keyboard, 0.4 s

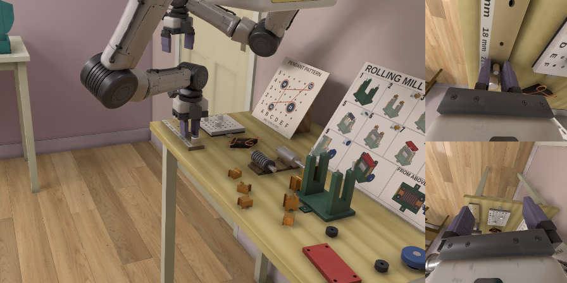R -104 323 1585, 0 100 0, 70 0 72, 94. L -41 512 1263, 0 100 0, 90 0 44, 23. Base. Camera 1342, 2 39 92, 100 -6 0

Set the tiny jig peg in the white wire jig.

L> a1 x23
